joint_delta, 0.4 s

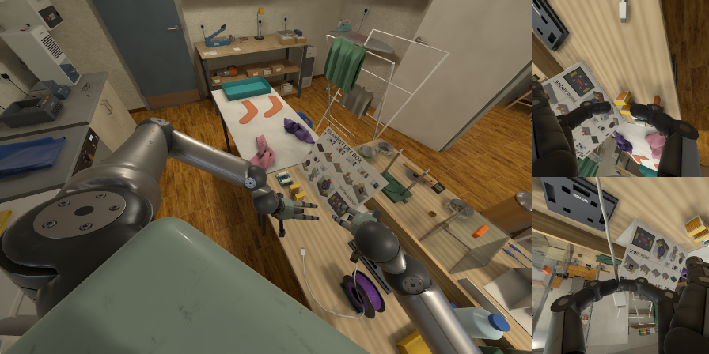R joints 20 29 -49 131 -10 -100 -29, 497 -101 299, 66 -9 -75, 1 99 -11, 0, tips 0 -13 129, 23 93 137, 0 5 131, -23 93 137. L joints 68 53 -102 126 -40 -47 76, 458 138 186, 46 -22 -86, -34 85 -40, 24, tips 0 22 128, 23 -103 129, 0 -20 130, -23 -101 131. Torso joints 915. Base. Camera 119 42 837, 53 34 -78, 53 -85 0

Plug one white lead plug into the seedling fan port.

R535513479511488481560499t500504498i500496502m500494496r500497502 L475306518400285530808501t500500500i500500500m500500500r500497497 B500500500
